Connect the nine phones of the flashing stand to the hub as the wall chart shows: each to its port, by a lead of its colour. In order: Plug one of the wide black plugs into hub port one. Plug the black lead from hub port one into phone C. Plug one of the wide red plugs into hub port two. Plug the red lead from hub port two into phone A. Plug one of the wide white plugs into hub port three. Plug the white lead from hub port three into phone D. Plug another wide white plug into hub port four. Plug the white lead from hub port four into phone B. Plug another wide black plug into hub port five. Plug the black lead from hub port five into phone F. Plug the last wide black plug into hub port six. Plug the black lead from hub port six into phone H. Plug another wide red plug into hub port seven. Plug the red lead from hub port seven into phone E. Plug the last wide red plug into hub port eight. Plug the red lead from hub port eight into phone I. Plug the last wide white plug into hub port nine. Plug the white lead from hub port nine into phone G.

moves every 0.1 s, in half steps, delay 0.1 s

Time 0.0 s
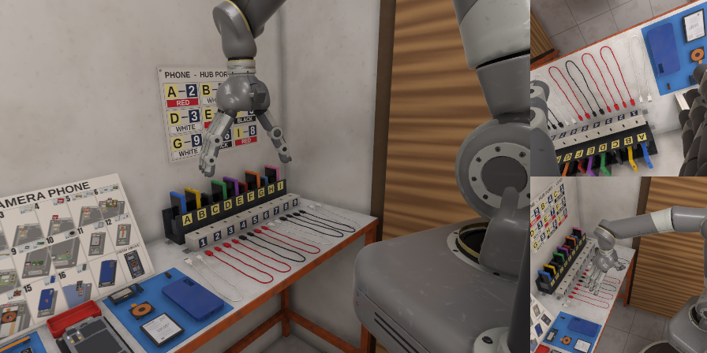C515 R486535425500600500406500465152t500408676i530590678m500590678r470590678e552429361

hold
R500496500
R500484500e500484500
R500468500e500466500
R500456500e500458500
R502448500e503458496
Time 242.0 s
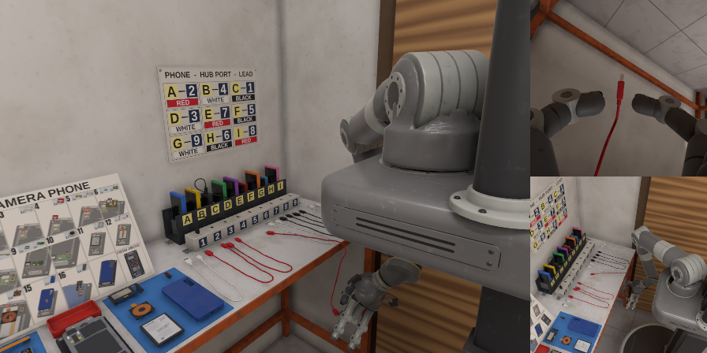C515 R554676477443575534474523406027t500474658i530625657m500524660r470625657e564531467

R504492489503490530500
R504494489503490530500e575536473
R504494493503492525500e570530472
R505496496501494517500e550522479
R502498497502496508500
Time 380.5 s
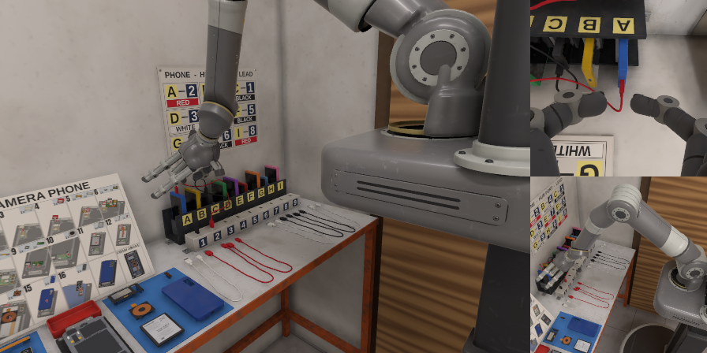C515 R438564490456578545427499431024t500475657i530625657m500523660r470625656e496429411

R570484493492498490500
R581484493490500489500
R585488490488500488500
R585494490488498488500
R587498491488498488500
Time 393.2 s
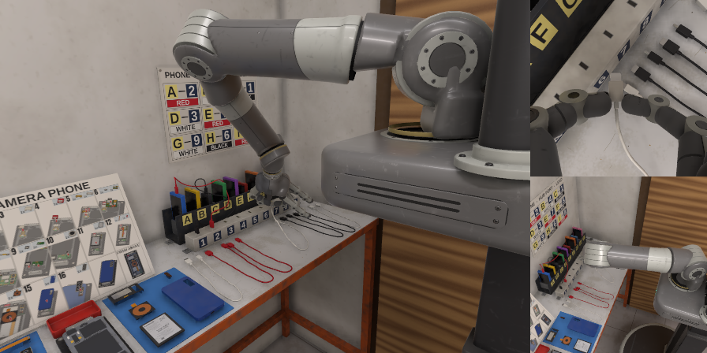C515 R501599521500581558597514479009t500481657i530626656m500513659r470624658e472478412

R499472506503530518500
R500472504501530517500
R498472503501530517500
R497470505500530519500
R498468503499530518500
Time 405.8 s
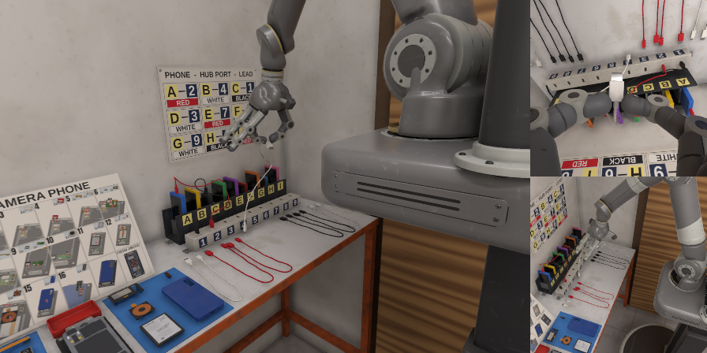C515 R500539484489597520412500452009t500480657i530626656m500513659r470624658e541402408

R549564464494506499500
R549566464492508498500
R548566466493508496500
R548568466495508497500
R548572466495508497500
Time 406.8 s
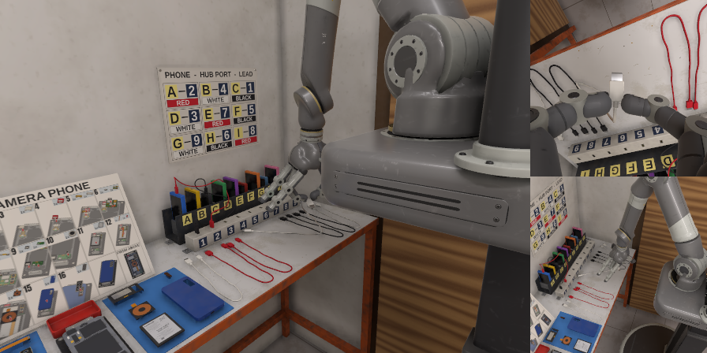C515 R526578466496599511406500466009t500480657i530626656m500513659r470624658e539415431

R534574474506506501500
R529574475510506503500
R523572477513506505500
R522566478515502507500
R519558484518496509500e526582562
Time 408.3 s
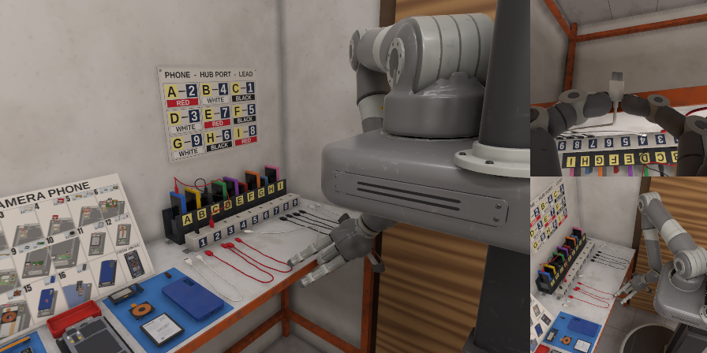C515 R539620454459578548418492443009t500480657i530626656m500513659r470624658e569481470

R503540499522486513500
R500548500518490509500
R496558502513494505500
R494566506507496504500
R493572508
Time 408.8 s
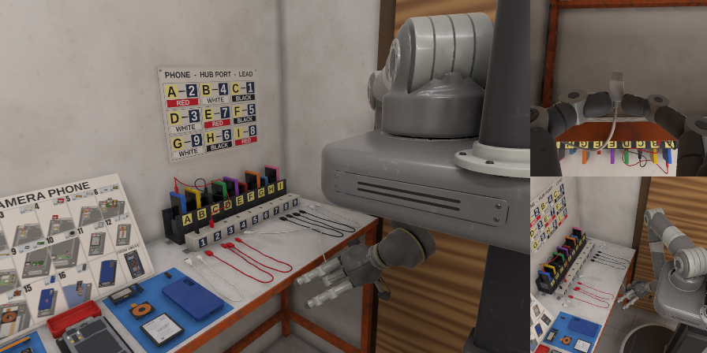C515 R538633454445562556426495433009t500480657i530626656m500513659r470624658e579506468

R494570506
R495542504
R499512502
hold
hold
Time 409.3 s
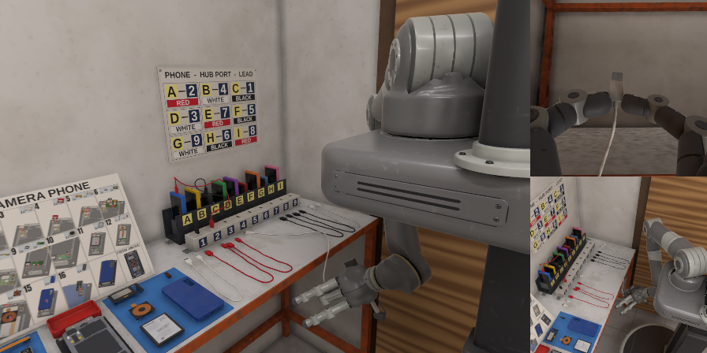C515 R537646456444561556427495432009t500480657i530626656m500513659r470624658e578518466

hold
R500504500
R499522502
R497542505
R495538504
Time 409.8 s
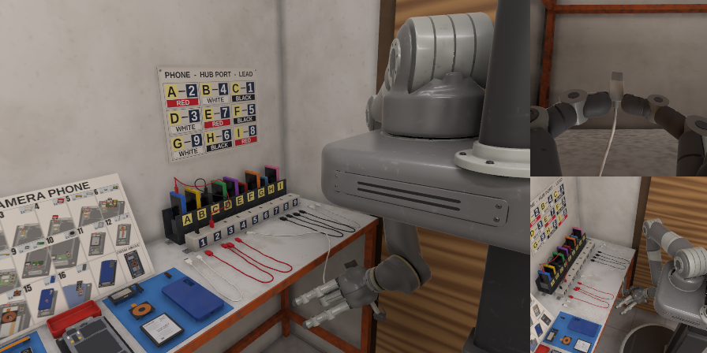C515 R537648456444561556427495432009t500480657i530626656m500513659r470624658e577520465

R497524501
R500512500
hold
hold
hold
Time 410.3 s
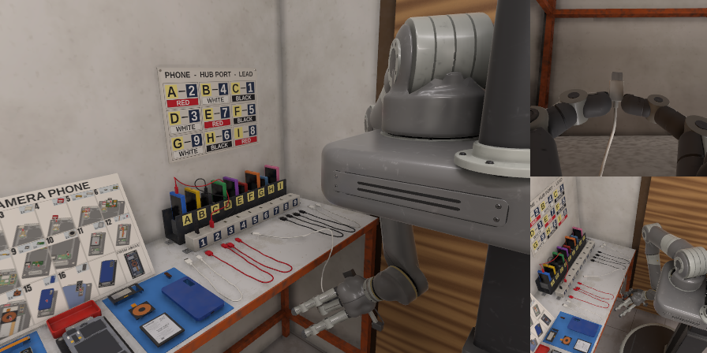C515 R536655457444561556427495432009t500480657i530626656m500513659r470624658e576525464

hold
hold
R500512500e507510500
R500528500e507528500
R500538500e503540499
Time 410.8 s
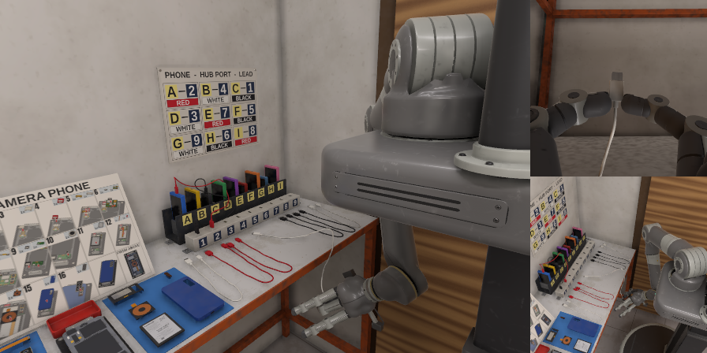C515 R536656457444561556427495432009t500480657i530626656m500513659r470624658e577526464

R500540500e500540500
R500534500e500534500
R500518500e502518501
hold
hold
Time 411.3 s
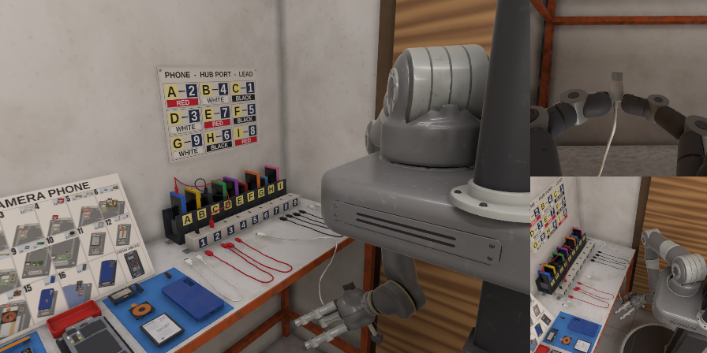C515 R536665457444561556427495432009t500480657i530626656m500513659r470624658e577535464

hold
hold
hold
hold
hold
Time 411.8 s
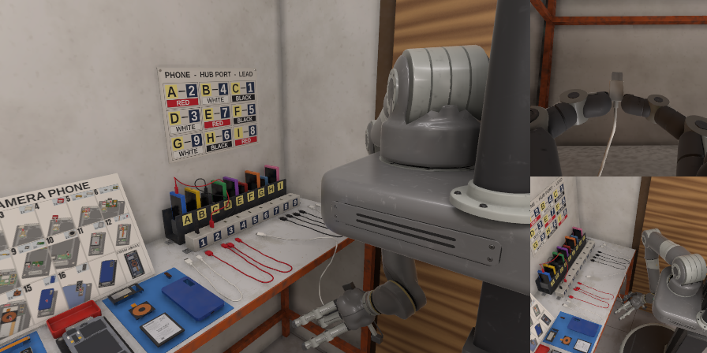C515 R536665457444561556427495432009t500480657i530626656m500513659r470624658e577535464

hold
hold
hold
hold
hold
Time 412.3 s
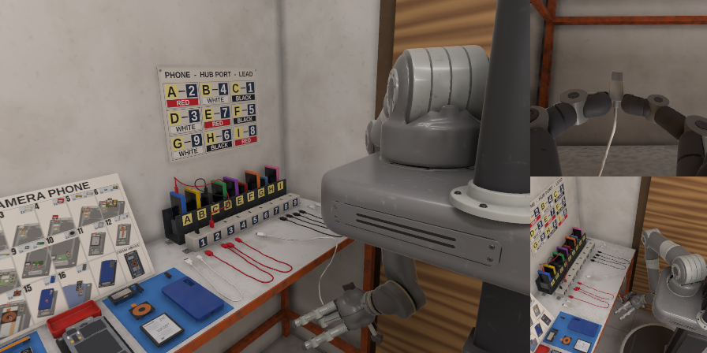C515 R536665457444561556427495432009t500480657i530626656m500513659r470624658e577535464

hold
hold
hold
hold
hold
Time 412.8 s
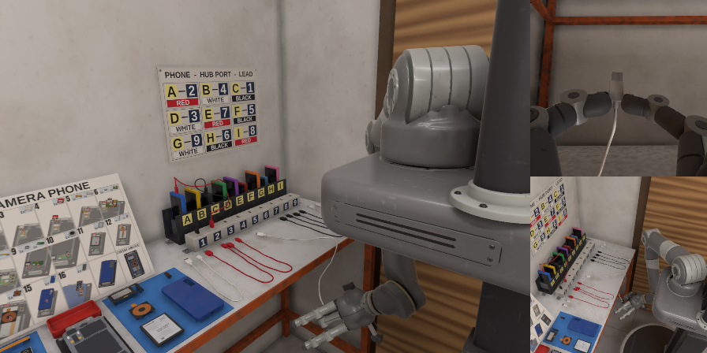C515 R536665457444561556427495432009t500480657i530626656m500513659r470624658e577535464

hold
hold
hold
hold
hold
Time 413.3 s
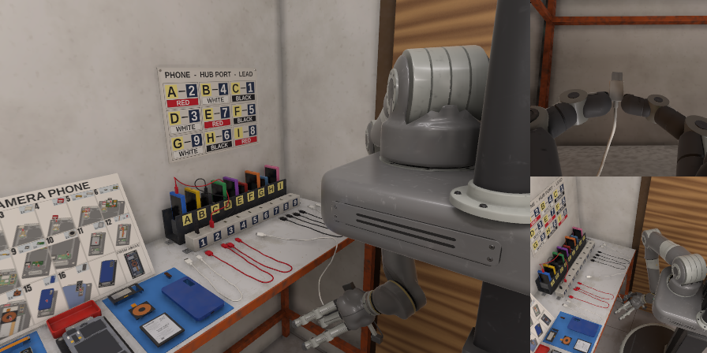C515 R536665457444561556427495432009t500480657i530626656m500513659r470624658e577535464

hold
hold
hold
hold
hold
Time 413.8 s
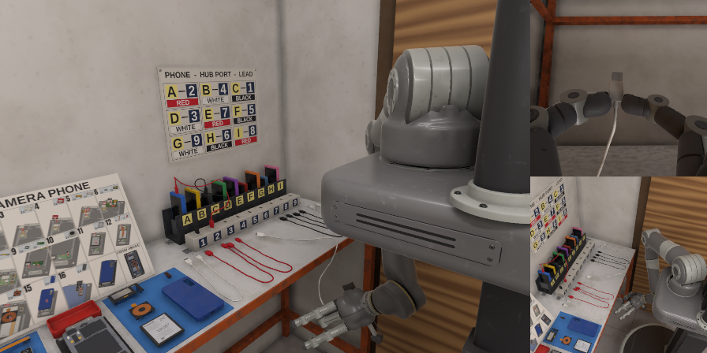C515 R536665457444561556427495432009t500480657i530626656m500513659r470624658e577535464

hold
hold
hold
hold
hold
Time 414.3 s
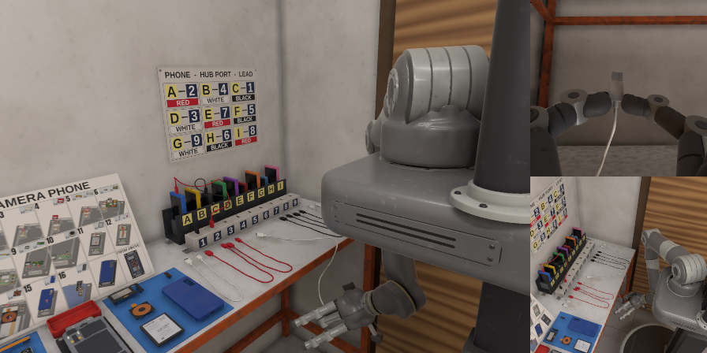C515 R536665457444561556427495432009t500480657i530626656m500513659r470624658e577535464

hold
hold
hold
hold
R500502500
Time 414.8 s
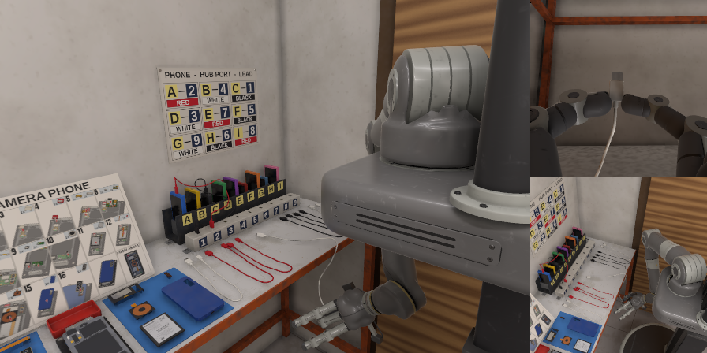C515 R536665457444561556427495432009t500480657i530626656m500513659r470624658e577535464

R500512500e497510501
R500522500e499522502
R498526499e502526501
R500516500e500518500
hold
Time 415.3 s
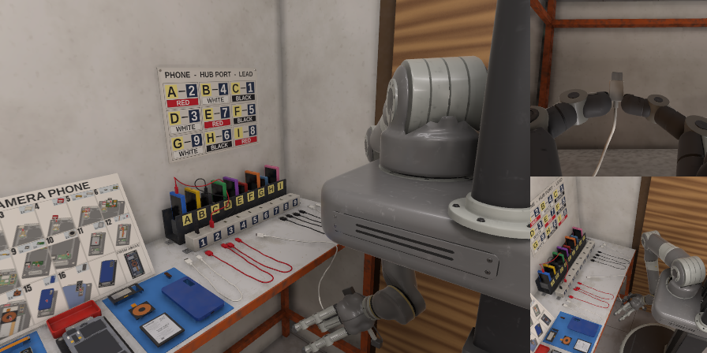C515 R536669457444561556427495432009t500480657i530626656m500513659r470624658e577539464

hold
hold
hold
hold
hold
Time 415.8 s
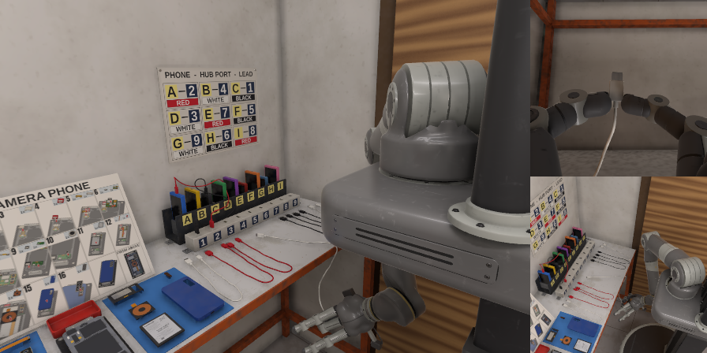C515 R536670457444561556427495432009t500480657i530626656m500513659r470624658e577540464

R508502507
R517502518
R527502528
R534504532
R535504535
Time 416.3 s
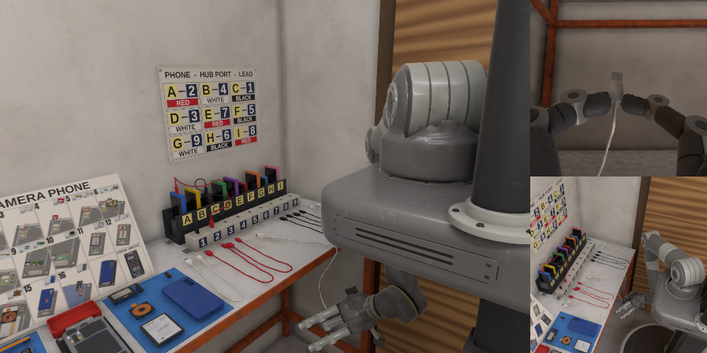C515 R540670460444561556427495432009t500480657i530626656m500513659r470624658e578539464

R535504535
R529502529
R521502520
R512502512
hold
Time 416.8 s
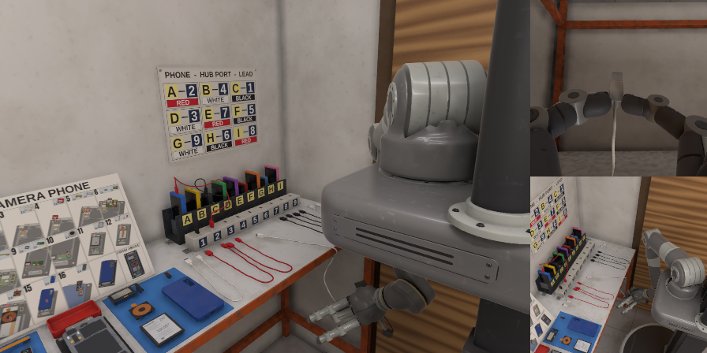C515 R548671469444561556427495432009t500480657i530626656m500513659r470624658e580537465

hold
hold
hold
Rt500502499m500496498r500501499
Rt500501499m500499499
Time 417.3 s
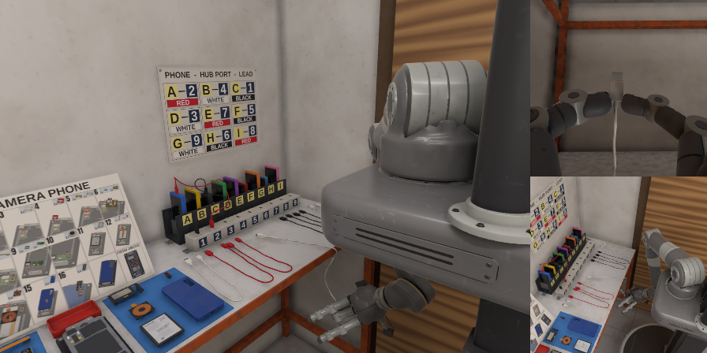C515 R549671469444561556427495432009t500480657i530626656m500513659r470624658e580536465

Rt500499500m500501500r500501500
Rt500498500m500502500r500501499
Rt500496500m500504500
Rt500491501m500511501
Rt500491501i500499501m500512501
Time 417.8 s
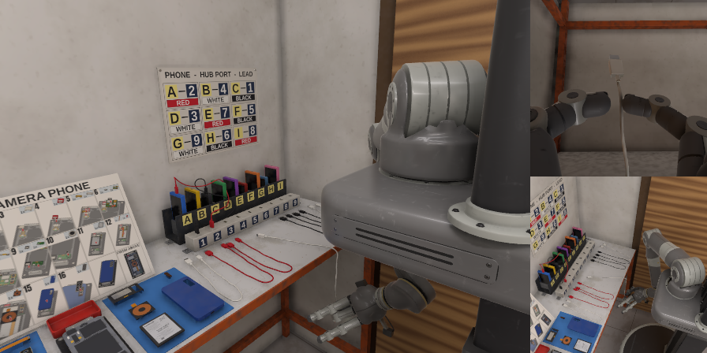C515 R549671469444561556427495432012t500479657i530626656m500514659r470624657e580536465

Rm500510501
hold
Rm500503500
hold
hold
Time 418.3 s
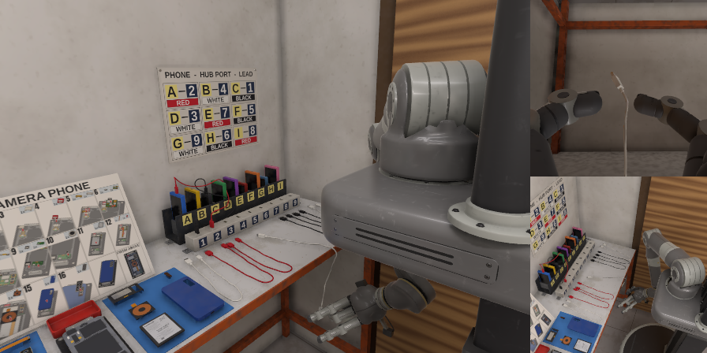C515 R549671469444561556427495432033t500470658i530625656m500527660r470625657e580536465

hold
hold
hold
hold
hold
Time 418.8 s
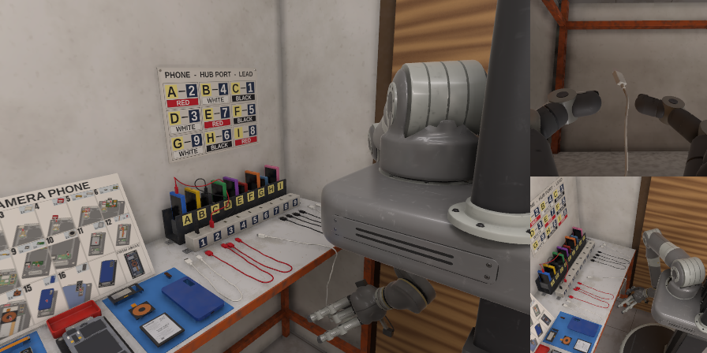C515 R549671469444561556427495432034t500470658i530625657m500527660r470625657e580536465

hold
hold
R504500493t500503499m500498499
R509498489t500506498i500497503m500493497r500497503
R514496488499496497500t500503499i500499501m500498499r500499500
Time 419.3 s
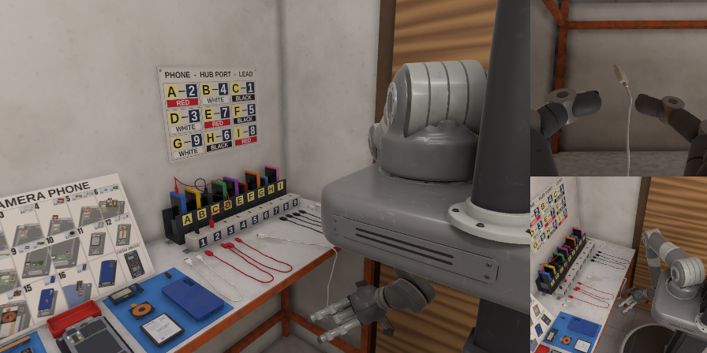C515 R549671469444561556427495432034t500470658i530625657m500527660r470625657e580537464

R517494487499492495500t500506498i500497503m500493497r500497503
R516492493496484491500t500500501i500501499m500501502r500501499
R510488499495476490500t500501500i500499500m500496500r500502498
R507486504496472488500t500497501i500502498m500502502r500504496
R507484504496472488500t500499501m500502501r500504496
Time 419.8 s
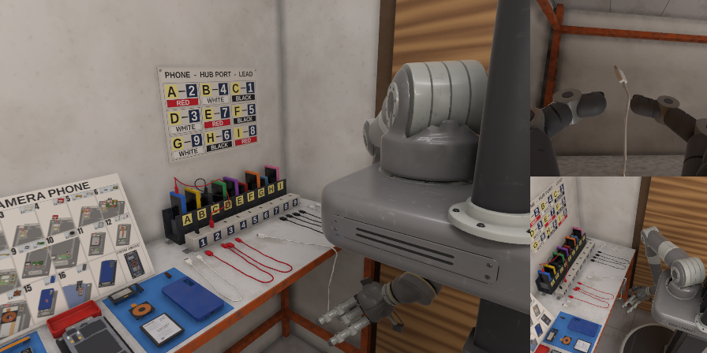C515 R553669466442566547435498424024t500475657i530623658m500522659r470621660e575532467

R507484504496470488500
R505486503495472490500
R505488503495478492500
R503492502497484493500
R502496501499492497500
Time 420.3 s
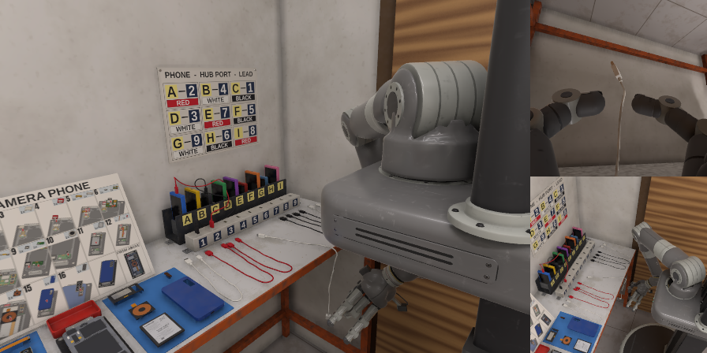C515 R555666466439574529457500410027t500474658i530625657m500524660r470621660e563525470

hold
hold
hold
hold
Re502498501
R500498500e501500503
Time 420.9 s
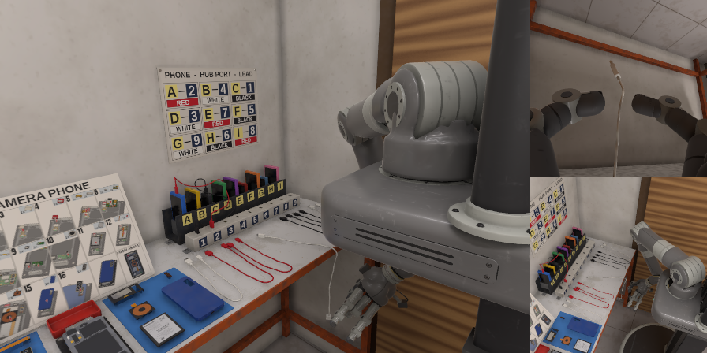C515 R555665466439575526460500408027t500474658i530625657m500524660r470621660e561524470

Re498500503
Re495502504
Re495502504
Re495502504
Re498502503
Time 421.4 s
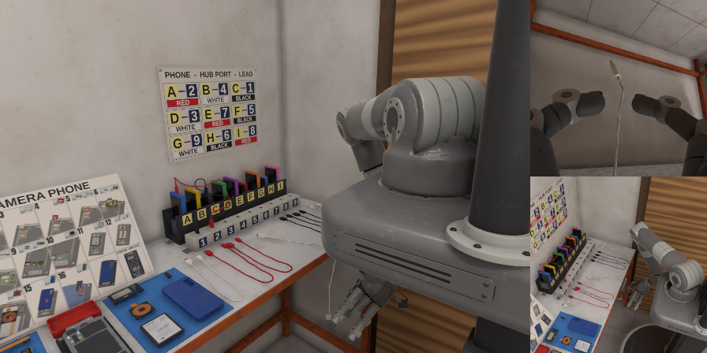C515 R555665466439575526460500408027t500474658i530625657m500524660r470621660e560525471

Re496504502
Re496502502
Re496502502
Re495504501
R499500502e496502500
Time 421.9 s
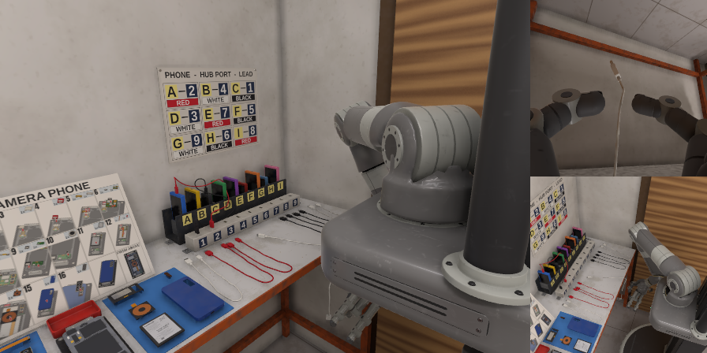C515 R555665466439575526460500408027t500474658i530625657m500524660r470621660e559525471

Re498502499
Re498504499
Re497506498
R500500500
hold
